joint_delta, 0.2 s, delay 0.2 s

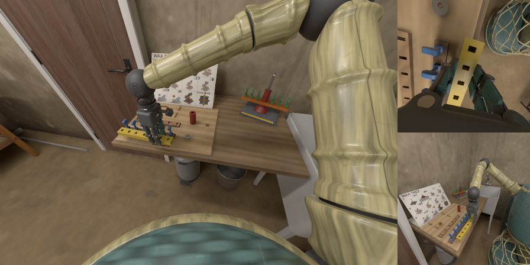R joints 128 12 68 113 -58 -66 15, 545 151 71, 0 0 -100, -95 31 0, 34. Torso joints 465. Base. Camera 133 -5 478, 72 -4 -69, -6 -100 0

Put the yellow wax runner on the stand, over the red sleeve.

R578548506550569485646467 B500500500
